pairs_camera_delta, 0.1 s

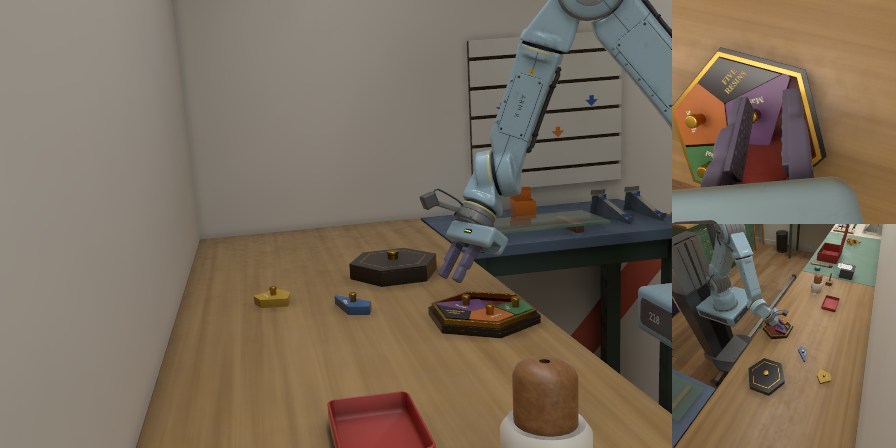R 188 79 1189, -48 86 -16, -51 -13 85, 24. Camera 404, -7 -98 -20

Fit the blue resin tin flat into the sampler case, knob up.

position x=-26 y=-5 z=+12 rotation rx=+0.7 ry=+8.8 rz=+1.8
